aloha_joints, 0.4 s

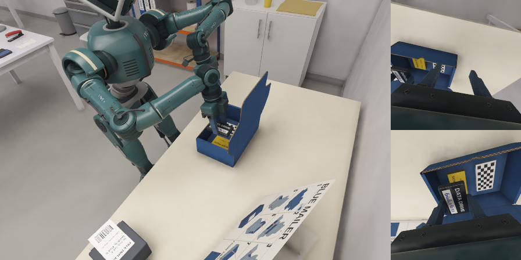R joints 81 19 -70 86 -113 101 -120, 541 -68 122, 23 -2 -97, 0 100 -2, 51. L joints 108 37 -98 124 82 -83 88, 418 103 147, 36 0 -93, 0 100 0, 67. Torso joints 362. Base. Camera 849 -643 762, -42 57 -71, 84 54 -6
[1.887, 0.645, -1.714, 2.159, 1.439, -1.446, 1.528, 0.61, 1.408, 0.338, -1.222, 1.498, -1.972, 1.759, -2.089, 0.46, 0.362, 0.000, 0.000, 0.000]

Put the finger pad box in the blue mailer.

[1.893, 0.686, -1.713, 2.196, 1.449, -1.453, 1.523, 0.61, 1.412, 0.298, -1.228, 1.457, -1.979, 1.750, -2.088, 0.38, 0.363, 0.000, 0.000, 0.000]
